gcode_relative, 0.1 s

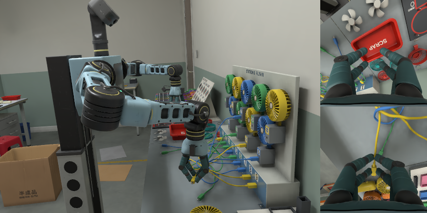R 389 -318 882, -5 1 -100, 95 -32 -5, 0, tips 19 -5 131, 19 7 132, -19 11 130, -19 -10 130. L 377 320 964, 0 0 -100, 48 88 0, 26, tips 18 21 131, 19 -21 131, -19 -21 131, -19 21 131. Base. Camera 304 -1063 1288, -2 98 -22, 100 0 -7

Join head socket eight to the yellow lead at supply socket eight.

T1 G91 G1 X8.7 Y-5.4 Z15.0 A-0.1 B1.1 C10.0 S0.0
